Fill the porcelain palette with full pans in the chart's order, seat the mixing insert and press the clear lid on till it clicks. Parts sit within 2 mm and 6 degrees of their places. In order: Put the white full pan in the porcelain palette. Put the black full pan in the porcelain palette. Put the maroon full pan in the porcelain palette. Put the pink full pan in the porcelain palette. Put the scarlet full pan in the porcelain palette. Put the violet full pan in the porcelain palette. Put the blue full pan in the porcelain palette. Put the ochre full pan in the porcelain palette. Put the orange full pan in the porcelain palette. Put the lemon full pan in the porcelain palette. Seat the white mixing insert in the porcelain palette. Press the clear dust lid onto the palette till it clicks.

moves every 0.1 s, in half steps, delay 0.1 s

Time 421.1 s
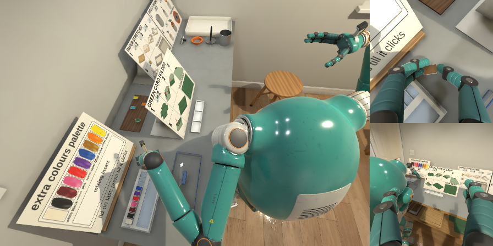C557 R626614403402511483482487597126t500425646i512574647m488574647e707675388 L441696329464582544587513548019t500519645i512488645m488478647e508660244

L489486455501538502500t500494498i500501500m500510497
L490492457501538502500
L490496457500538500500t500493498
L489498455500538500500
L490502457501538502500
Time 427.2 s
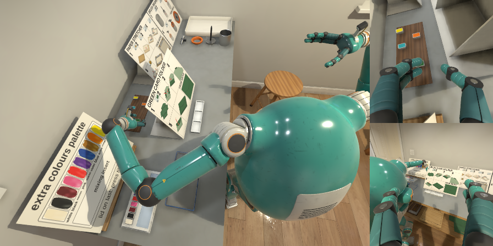C557 R626614403402511483482487597126t500425646i512574647m488574647e707675388 L425687381514574565592515463037t500528645i512474646m488474646e462653279

L486522604506498498500e467498577
L491524604506496498500e472498577
L495526598504494500500
L498528589504492500500
L502526572504492499500
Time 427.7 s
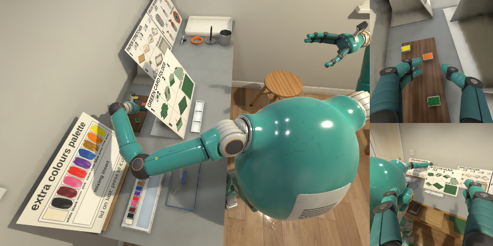C557 R626614403402511483482487597126t500425646i512574647m488574647e707675388 L422693408512572569593516467037t500528645i512474646m488474646e453653301

L506528555502492499500
L507526534
L505520518
L502512506502498499500
L501506502
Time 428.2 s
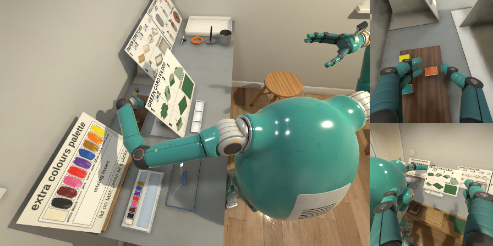C557 R626614403402511483482487597126t500425646i512574647m488574647e707675388 L423698419510571570595515471037t500528645i512474646m488474646e452656311

hold
hold
hold
L498508501
L496514501500502500500
L496518501
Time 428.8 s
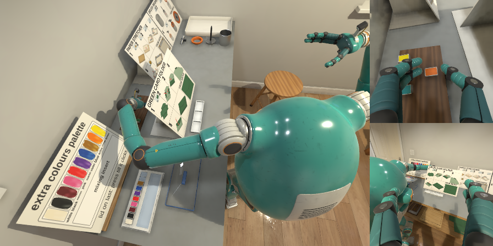C557 R626614403402511483482487597126t500425646i512574647m488574647e707675388 L423700419509570570595515472037t500528645i512474646m488474646e453657312

L500518500
L500516500
L499510498
L500504500
hold
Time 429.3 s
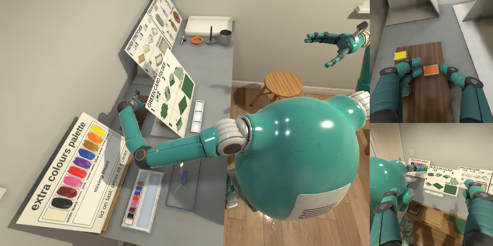C557 R626614403402511483482487597126t500425646i512574647m488574647e707675388 L423704419510570570595515471037t500528645i512474646m488474646e453660312

L500500500
Lt500497500i500503500m500504500
Lt500496500i500504500
Lt500496500m500504500
Lt500496500i500504500m500504500
Lt500496500i500504500m500504500
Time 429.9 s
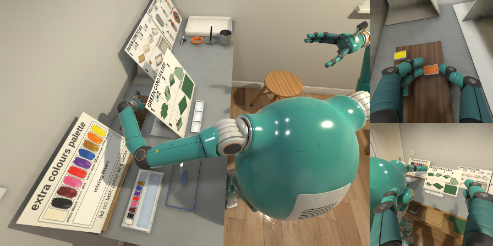C557 R626614403402511483482487597126t500425646i512574647m488574647e707675388 L423704419510570570595515471029t500524645i512477646m488477646e453660312

Lt500496500m500504500
Lt500499500i500499500m500501500
Lt500496499i500501500m500503499
Lt500493498i500503499m500506498
Li500505499
Lt500492498i500505499m500508498
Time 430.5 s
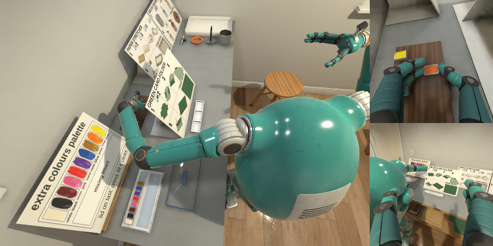C557 R626614403402511483482487597126t500425646i512574647m488574647e707675388 L423704419510570570595515471024t500521645i512480646m488479647e453660312

Li500504499m500509497
Lm500510498
Lt500493498i500502500
hold
hold
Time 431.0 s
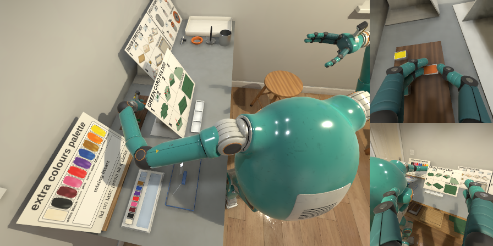C557 R626614403402511483482487597126t500425646i512574647m488574647e707675388 L423704419510570570595515471020t500519645i512486645m488478647e453660312

L499494498m500511497
L499486496
L499474485500504500500t500495498m500509497
L499464468500508500500i500499500
L498460445501510502500
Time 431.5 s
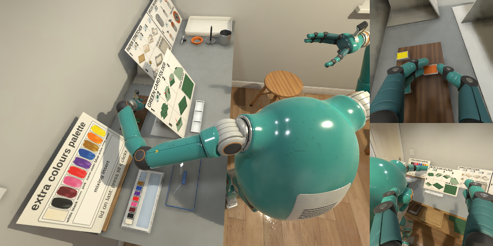C557 R626614403402511483482487597126t500425646i512574647m488574647e707675388 L422701418511570570594515470020t500519645i512486645m488478647e453658311

L497460426501510502500m500510497
L502462411500510500500t500493498i500501500
L508466403500508500500m500511497
L513474399500506500500e528492416
L518478397
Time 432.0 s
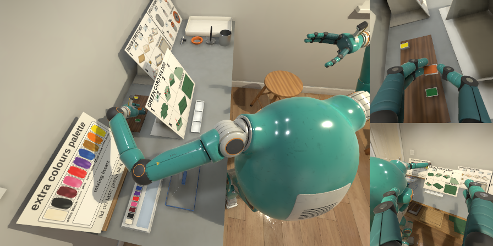C557 R626614403402511483482487597126t500425646i512574647m488574647e707675388 L423690395516570569591517462020t500519645i512486645m488478647e457654290

L522480395500500500500
L525486396m500510497
L527490398500498500500
L528494399500496500500t500494498i500499500m500509497
L527498398500496500500t500495498
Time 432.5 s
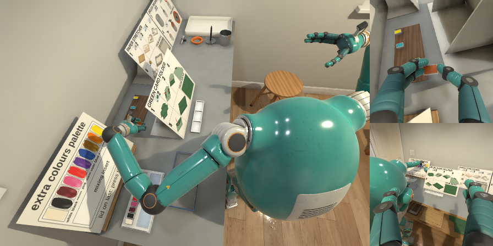C557 R626614403402511483482487597126t500425646i512574647m488574647e707675388 L429686370515571569591517463020t500519645i512487645m488478647e468655272

L527504398500496500500e568502431
L523508399501496502500m500510497
L521510398500496500500t500493498i500501500m500511497
L516514396500498500500
L510518398500498500500
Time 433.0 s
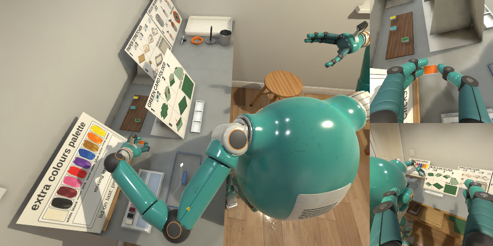C557 R626614403402511483482487597126t500425646i512574647m488574647e707675388 L435687341511570570593518467020t500520645i512486645m488479647e487657254

L506522399
L503526400
L499528408
L498530422500500500500
L496530444t500494498i500499500m500510497
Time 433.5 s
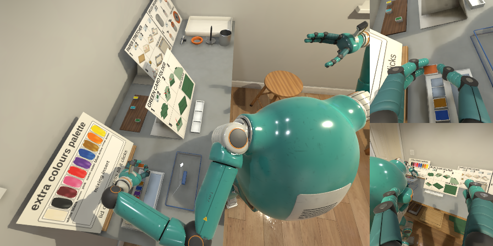C557 R626614403402511483482487597126t500425646i512574647m488574647e707675388 L437694314510570570593519468019t500519645i512487645m488478647e501658247

L496526463498500501500
L498520479
L498514490
L499508498
Lt500493498i500501500m500511497
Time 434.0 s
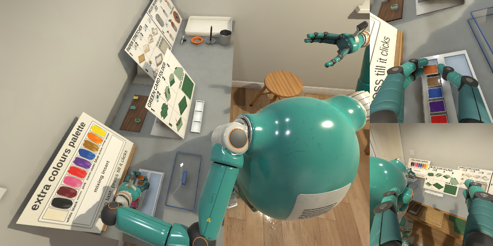C557 R626614403402511483482487597126t500425646i512574647m488574647e707675388 L436700305510571570593519468020t500519645i512486645m488478647e504660246

hold
hold
L502506499
L504512499
L504512499t500495498i500499500m500510497
L500508500m500509497
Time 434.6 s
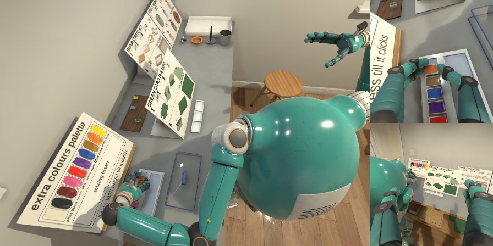C557 R626614403402511483482487597126t500425646i512574647m488574647e707675388 L436701305510571570593519468019t500519645i512487645m488478647e504661246

L500508500t500495499
L501508502m500510497
Lt500493498i500501500m500511497
L500502500
Lt500494498m500510497
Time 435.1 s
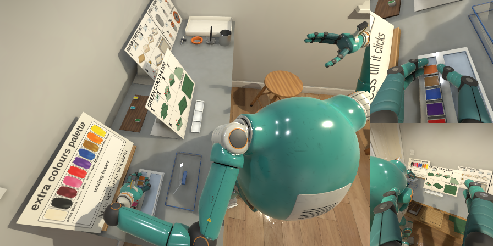C557 R626614403402511483482487597126t500425646i512574647m488574647e707675388 L437703305510571570593519468020t500519645i512486645m488479647e504662247

Li500499500m500509497
Lt500496499i500499500m500507498
Lt500499500m500502500
Lt500501500m500499500
Lt500502500i500498500m500498500
Lt500504500i500497500m500497500
Lt500505500i500496500m500497499
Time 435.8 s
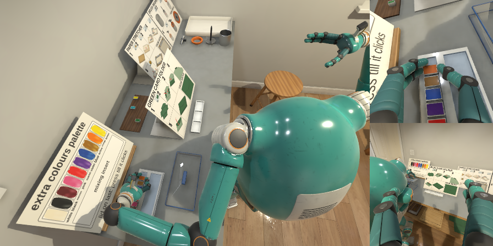C557 R626614403402511483482487597126t500425646i512574647m488574647e707675388 L437703305510571570593519468022t500520645i512486645m488476647e504662247

hold
Lt500505501m500499500
L500500500t500508501i500494500m500499500
L501492504t500509501i500493501
L504480509t500509501i500493501
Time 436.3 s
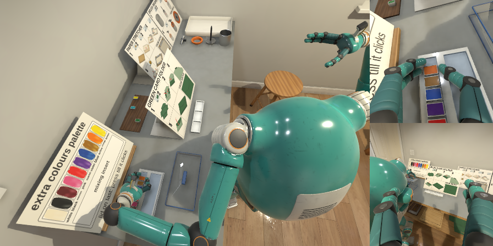C557 R626614403402511483482487597126t500425646i512574647m488574647e707675388 L437703305510571570593519468028t500523645i512481645m488473647e504662247

L504468522503498501500t500503500
L506462538t500499500i500497501
L506460560502498499500t500497500
L503462576504498499500
L498466591504498499500
